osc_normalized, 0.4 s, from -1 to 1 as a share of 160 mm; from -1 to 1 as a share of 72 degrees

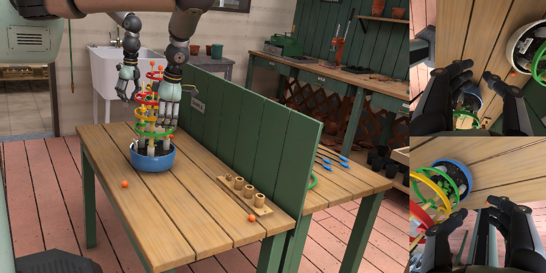R 433 -135 967, -9 18 -98, -20 -97 -16, 37, tips 0 -28 145, 23 26 146, 0 26 147, -23 26 146. L 449 279 923, -3 1 -100, 97 23 -3, 17, tips 0 18 145, 23 -17 146, 0 -17 147, -23 -17 146. Base. Camera -14 -1138 1363, 49 79 -38, 87 -49 10

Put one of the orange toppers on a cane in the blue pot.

[-0.352, -0.010, -0.502, -0.029, 0.130, -0.438, 0.39, 0.000, 0.000, 0.000, 0.000, 0.000, 0.000, 0.000, 0.000, 0.000, 0.000, 0.000, 0.000, -0.001, 0.000, 0.000, 0.000, 0.000, 0.000, 0.71, 0.000, 0.000, 0.000, 0.000, 0.000, 0.000, 0.000, 0.000, 0.000, 0.000, 0.000, 0.000, 0.000, 0.000, 0.000]
